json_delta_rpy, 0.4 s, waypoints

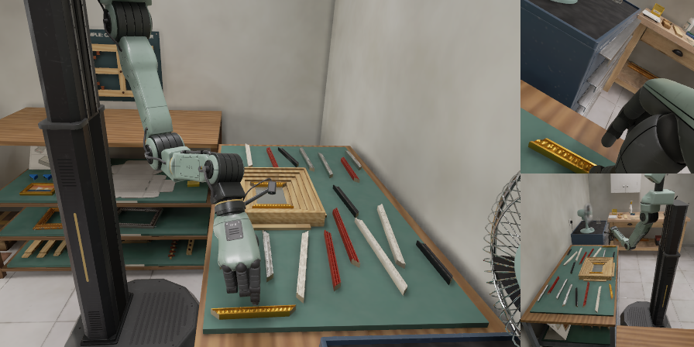R 429 -613 83, 18 -2 -98, 1 -100 2, 14, tips 19 33 148, 21 80 150, 8 52 89, -13 49 80. Base. Camera 374 -1217 614, 9 91 -40, 100 -8 4

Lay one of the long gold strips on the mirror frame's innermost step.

{"arm": {"position": {"x": 1.6, "y": -2.1, "z": -45.2}, "rotation": {"roll": -0.1, "pitch": 0.4, "yaw": 0.5}, "thumb": {"thumb_x": -0.2, "thumb_y": -0.2, "thumb_z": 0.0}, "index": {"index_x": -0.1, "index_y": -0.2, "index_z": -0.1}, "middle": {"middle_x": -0.1, "middle_y": 0.1, "middle_z": -0.4}, "ring": {"ring_x": 0.2, "ring_y": -0.2, "ring_z": -0.1}}, "base": {"forward": -0.1, "left": 0.0, "turn_left": 0.0}}
